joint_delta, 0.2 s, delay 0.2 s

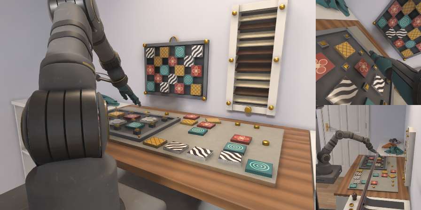R joints -50 36 -17 80 -13 41 47, 517 306 74, -11 0 -99, 99 0 -11, 23, tips 50 86 62, 22 118 84, 4 125 90. Torso joints 478. Base. Camera -114 -268 270, 82 53 -21, 54 -84 -1

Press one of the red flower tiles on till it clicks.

R500500500500500500500477t480481517i502478516m501409470 B500500500
